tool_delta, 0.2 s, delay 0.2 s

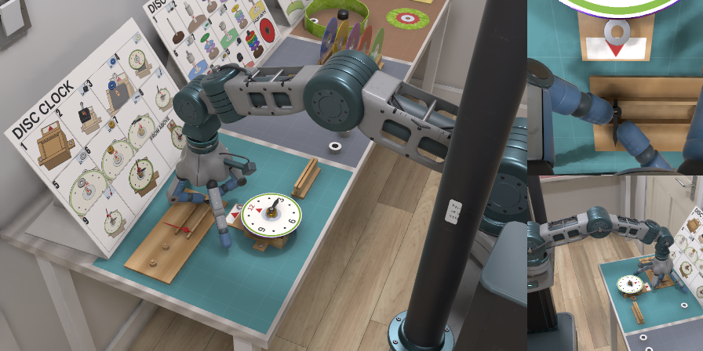R -118 912 903, 0 100 0, -94 0 -34, 13, tips 0 -16 127, 124 0 138, 0 16 127, -124 0 138. Base. Camera 920, 0 68 73, 100 1 0

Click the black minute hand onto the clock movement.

R500500508500500500501t500501500i500500500m500500500r500500500 B500500500
